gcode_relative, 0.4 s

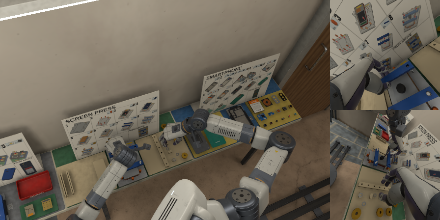R 478 -199 119, 0 0 -100, 35 94 0, 26, tips 15 27 124, 24 67 125, 6 67 125, -10 40 66, -22 39 60. L 540 26 84, 2 6 -100, -100 0 -2, 17, tips 15 -30 125, 23 -62 125, 7 -62 125, -11 -43 56, -22 -42 51. Base. Camera -12 158 1404, 44 -27 -86, -40 -91 8

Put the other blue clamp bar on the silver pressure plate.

T1 G91 G1 X0.0 Y0.0 Z0.0 A0.0 B0.0 C0.0 S26.0
T2 G91 G1 X0.3 Y0.8 Z-8.3 A-0.2 B-0.1 C0.5 S2.2
